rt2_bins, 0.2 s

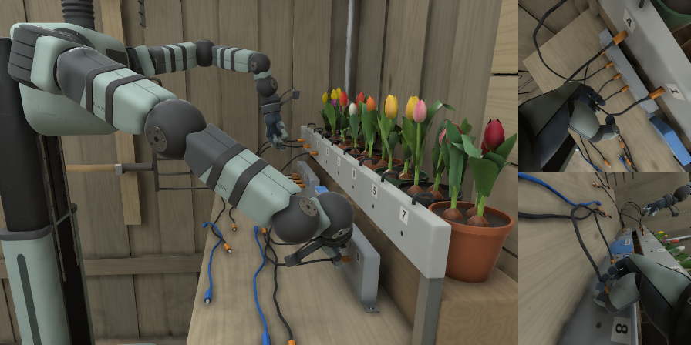R 593 -266 846, 40 17 -90, -7 99 15, 0, tips 17 30 90, 16 44 91, 6 37 57, -8 34 51. L 551 221 985, 30 -70 -65, 9 -66 75, 12, tips 14 -22 90, 14 -57 91, 6 -37 63, -8 -34 55. Base. Camera 406 -891 1198, 5 96 -26, 100 -6 -1

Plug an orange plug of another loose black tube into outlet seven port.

0 132 129 129 128 128 128 255 128 128 128 128 128 128 128 128 128 128 128 128 128 128 128 128 128 128 216 128 128 128 128 128 128 128 128 128 128 128 128 128 128 128
